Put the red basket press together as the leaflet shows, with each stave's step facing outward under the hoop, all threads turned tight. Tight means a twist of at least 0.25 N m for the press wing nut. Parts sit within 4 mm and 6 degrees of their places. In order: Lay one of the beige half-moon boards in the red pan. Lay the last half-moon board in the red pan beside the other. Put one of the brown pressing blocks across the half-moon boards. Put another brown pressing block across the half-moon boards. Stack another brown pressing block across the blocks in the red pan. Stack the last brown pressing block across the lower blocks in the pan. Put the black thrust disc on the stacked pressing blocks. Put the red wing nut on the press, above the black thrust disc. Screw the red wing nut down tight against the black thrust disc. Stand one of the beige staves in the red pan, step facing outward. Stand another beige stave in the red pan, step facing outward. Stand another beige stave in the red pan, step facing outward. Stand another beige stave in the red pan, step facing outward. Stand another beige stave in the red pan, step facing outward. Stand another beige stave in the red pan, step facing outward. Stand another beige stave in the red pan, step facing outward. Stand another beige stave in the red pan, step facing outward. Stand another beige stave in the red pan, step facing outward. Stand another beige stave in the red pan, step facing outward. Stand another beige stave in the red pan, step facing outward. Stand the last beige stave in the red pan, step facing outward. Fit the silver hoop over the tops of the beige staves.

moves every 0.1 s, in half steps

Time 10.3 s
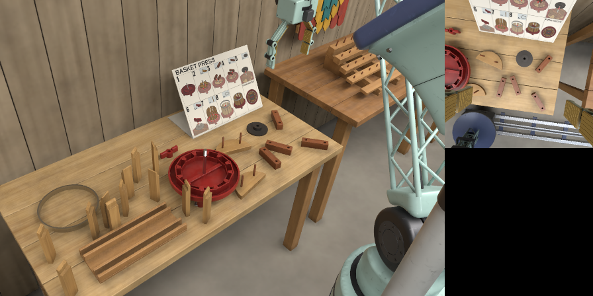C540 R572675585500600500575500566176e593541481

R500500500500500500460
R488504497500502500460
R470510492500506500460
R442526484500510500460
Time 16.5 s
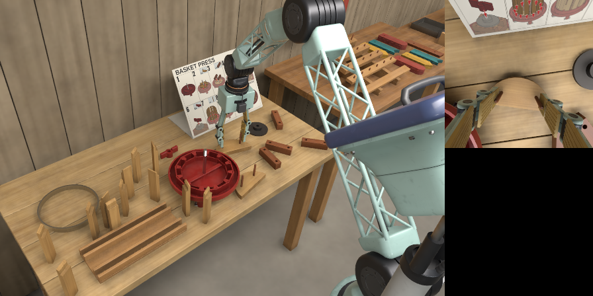C540 R526761573500600500591500541086e563597493

R498484499
R498462496
R493426491500498500500
R487400483500496500500
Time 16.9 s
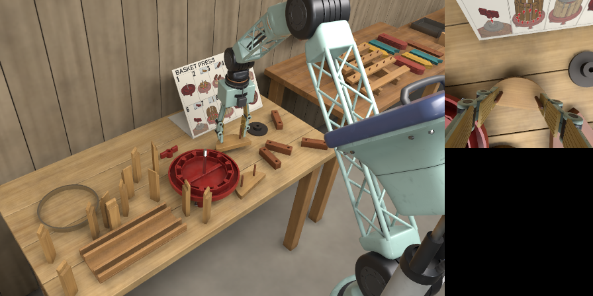C540 R525751572500600501591500542086e564593489

R476394467498494499500
R465408453498492499500
R450426435498488499500
R439434419497484501500
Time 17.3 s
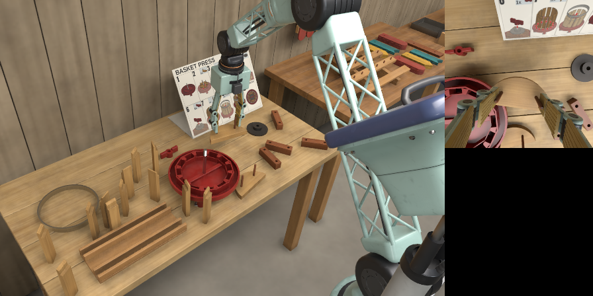C540 R517733561500600501587499548086e564582477

R434440412497484501500
R434442412497484501500
R432442411497484501500
R434444412497484501500
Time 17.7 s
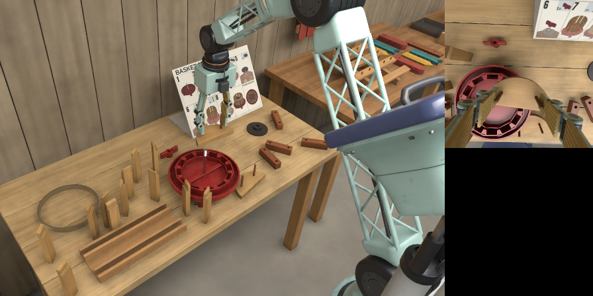C540 R503720542500600502581499558086e560572461

R440450420496486500500
R448462434496488500500
R460486450495490501500
R472512465496492502500
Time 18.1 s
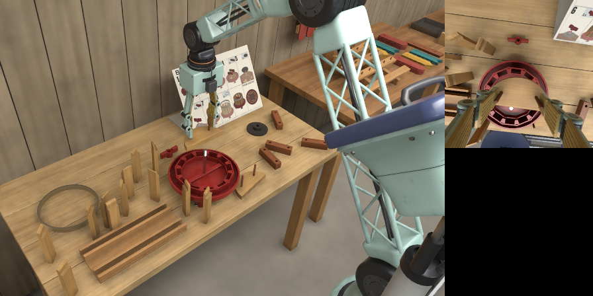C540 R494714529501600501576499565086e557568451

R485550482
R493582491
R498596499
R500586500
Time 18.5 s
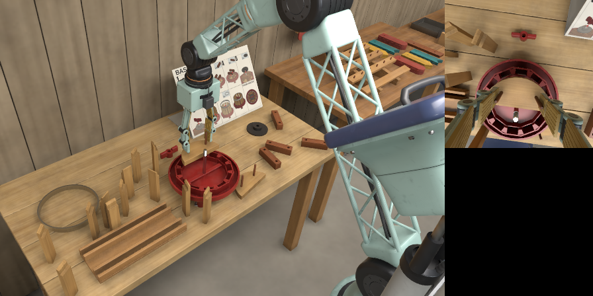C540 R492731528500600499575500566086e552573456

R500560500
R500536500
R501514498
hold
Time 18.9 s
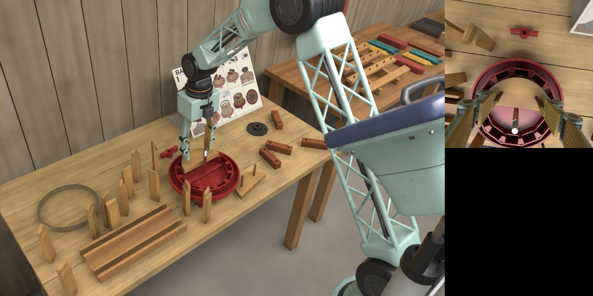C540 R492738528500600500575500566086e549576459

hold
hold
R505514496
R507528492
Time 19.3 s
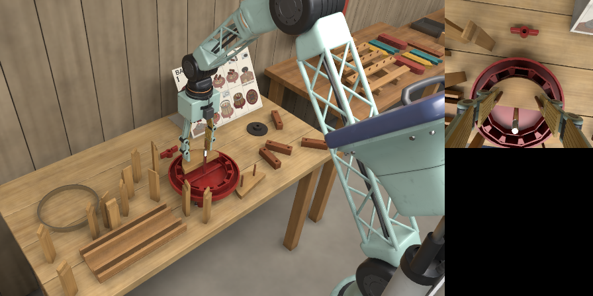C540 R493738527500600500575500566086e549576459

R506534494
R502526497
R499514502
R495506504
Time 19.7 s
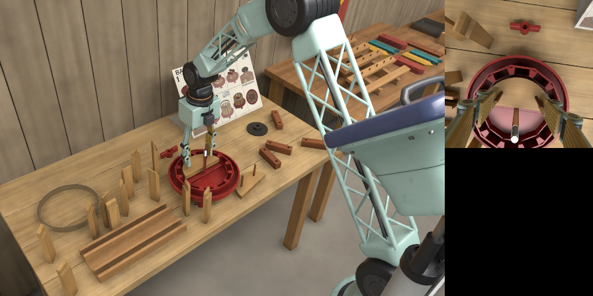C540 R493744527500600500575500566086e548578461

R496508502
R500516500
R501520498
R501516498
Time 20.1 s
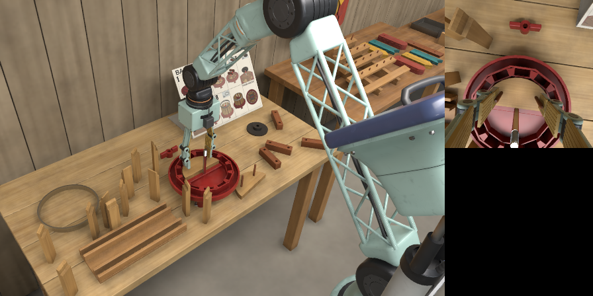C540 R493748527500600500575500566086e547579462

R500510500
hold
hold
R500502500500498500519
hold
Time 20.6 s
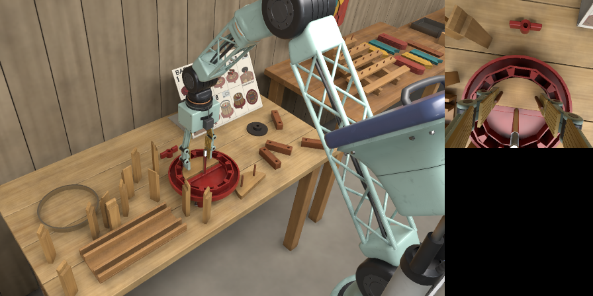C540 R493748527500600500575500566086e546580463

R501502498500500500500
hold
hold
hold
R499490502
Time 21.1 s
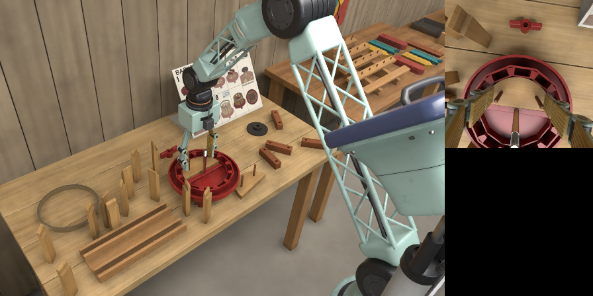C540 R493749527500600500575500566106e546580463

R499474502
R502444501
R504414500
R516396500500498500460
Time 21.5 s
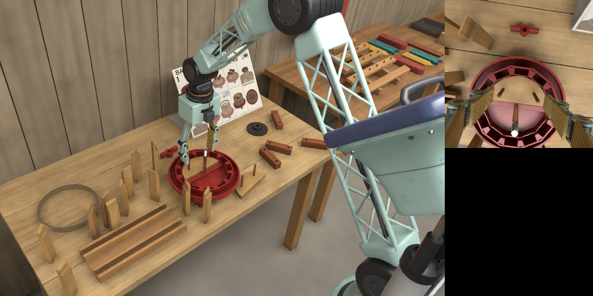C540 R493738527500600500575500566106e550575458

R530398501500496500460
R552422503498496499460
R574450505498494499460
R596486506498492499460
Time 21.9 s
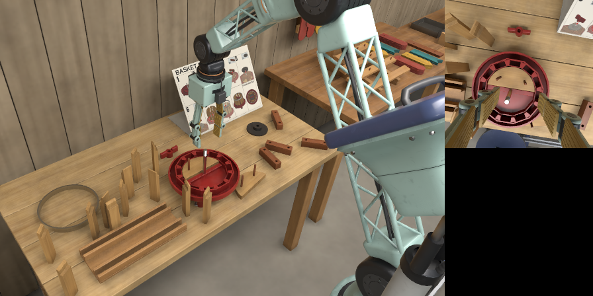C540 R503721527499600501573500568076e561566451

R611512506498490499460
R615538506499490497462
R610558507499490497500
R602572505499490497500
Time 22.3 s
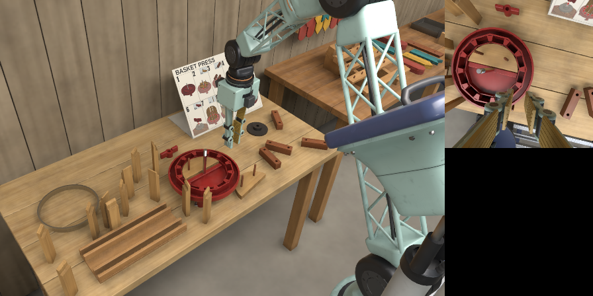C540 R526728529498600500568501574023e572564453

R597576505499490497500
R587576503500492496500
R570572504500494496500
R547560503502496497500
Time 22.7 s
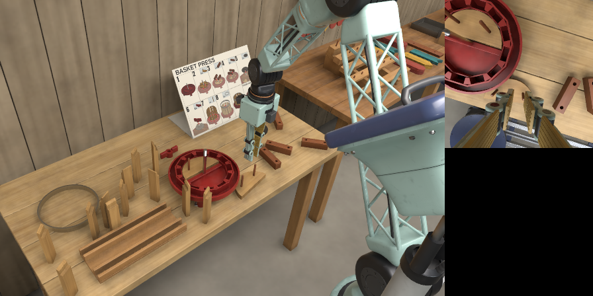C540 R544743529498600499563502578023e577567462

R527544502
R513524498
hold
hold
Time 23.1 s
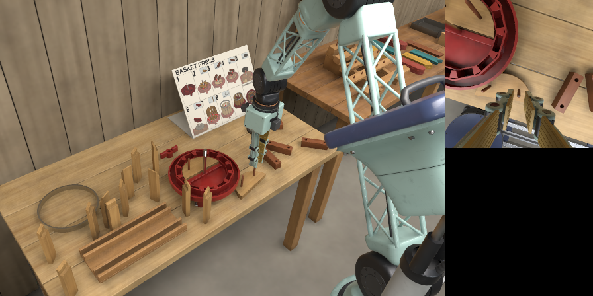C540 R548749529499600500562501578023e577569466

R499500502
hold
hold
R500518500
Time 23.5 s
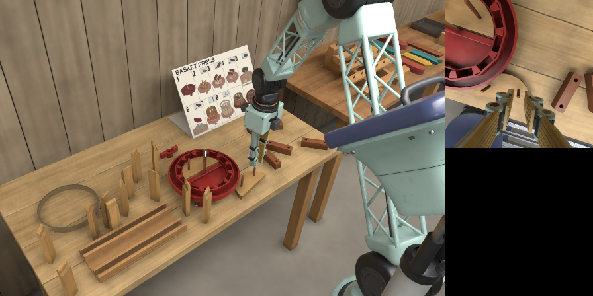C540 R548749530500600500562500578023e576569466

R498536499
R498550499
R498548499
R500542500
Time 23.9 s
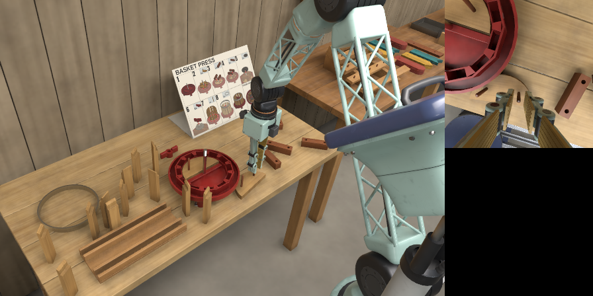C540 R547758530500600500562500578023e574574471

R500534500
R501518498
hold
hold
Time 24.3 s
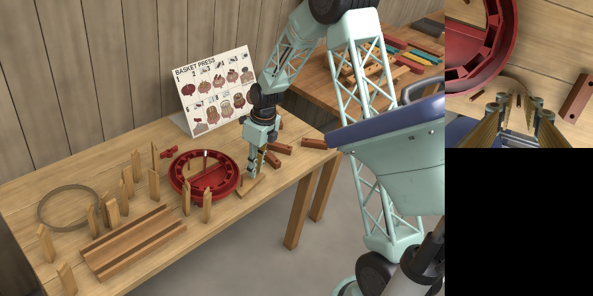C540 R547762529500600500562500578023e572576474

R500498500500500500476
hold
hold
hold
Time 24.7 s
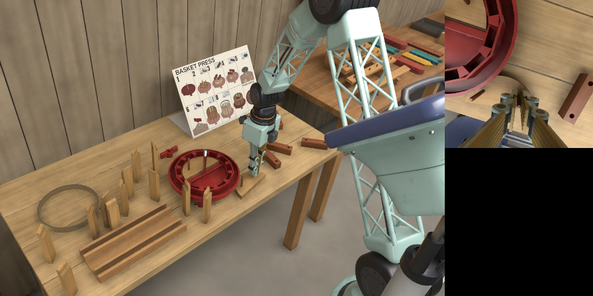C540 R547762529500600500562500578007e572576474

hold
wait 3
R518500501
R533500503
R538500502
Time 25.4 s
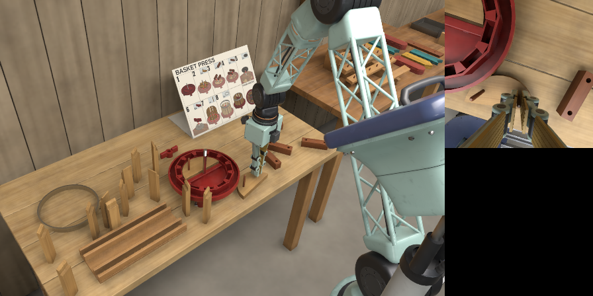C540 R551762530500600500562500578007e574576474

R531500502
R518498501
R509498501499498497500
hold
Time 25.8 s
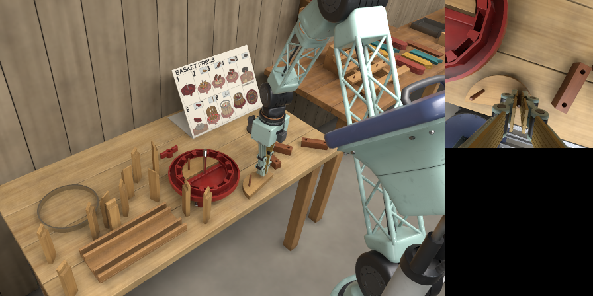C540 R555762530500600500562500578007e577575475

R500500500
R498500499500500500517
hold
hold
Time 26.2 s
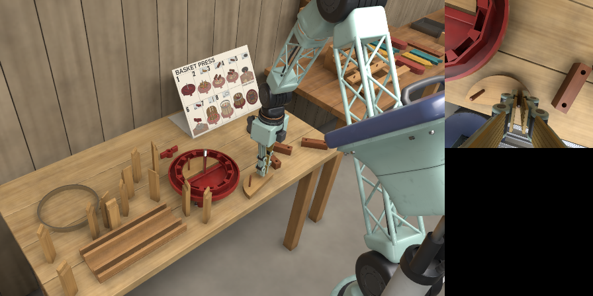C540 R555762530500600500562500579010e577576475

hold
hold
hold
R500498500
R500490500
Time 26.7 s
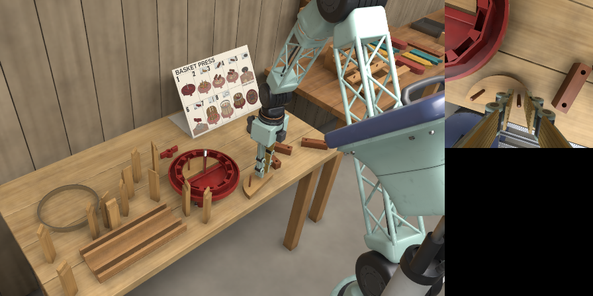C540 R555762530500600500562500579024e577575475

R500478500
R500462500
R499454502
R500462500
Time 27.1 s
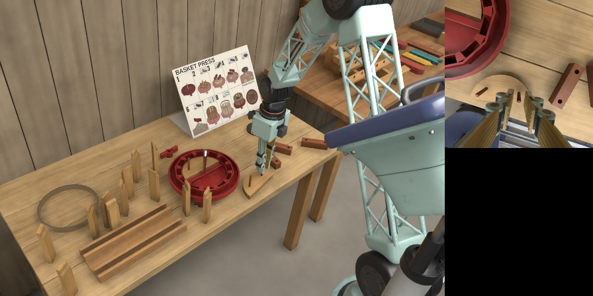C540 R555756530500600500562500579024e579572470

R499478502
R500490500
hold
hold
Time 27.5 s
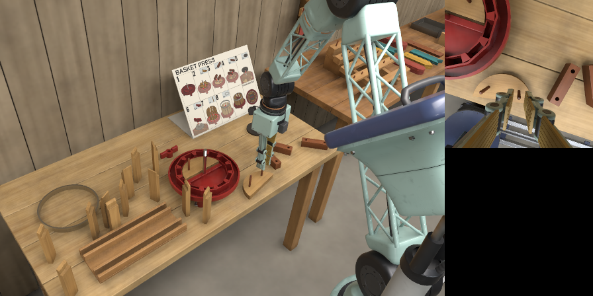C540 R555752530500600500562500579024e579570468

hold
R500482500500504500540
R500462500500510500540
R498450499500526500540
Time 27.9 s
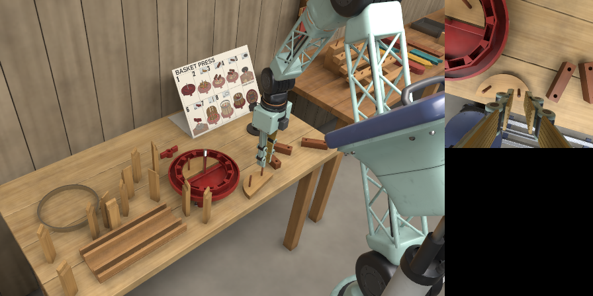C540 R555748530500600500564500577024e580568466

R498454496500544500540
R496470495500562500540
R495486492500576500540
R494498494498582499540
